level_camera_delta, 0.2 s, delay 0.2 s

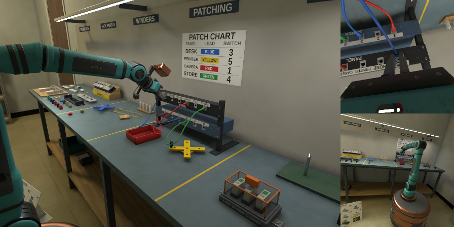R -49 266 1096, 51 66 55, -73 0 68, 12. Base. Camera 1284, 0 31 95, 100 0 0

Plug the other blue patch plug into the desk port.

R500495505492512508489 B500500500
